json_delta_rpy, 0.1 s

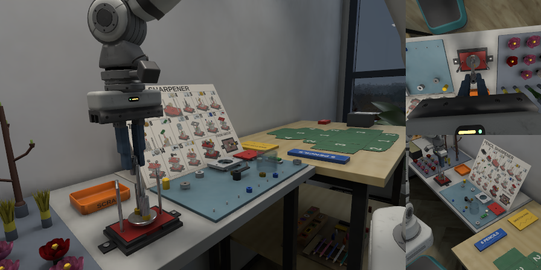R 520 204 129, 0 0 -100, 18 98 0, 14. Camera 184 458 245, 57 -80 -19, -82 -58 -5

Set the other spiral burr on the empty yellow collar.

{"arm": {"position": {"x": 0.3, "y": -0.1, "z": -1.2}, "grip": 0.00}}
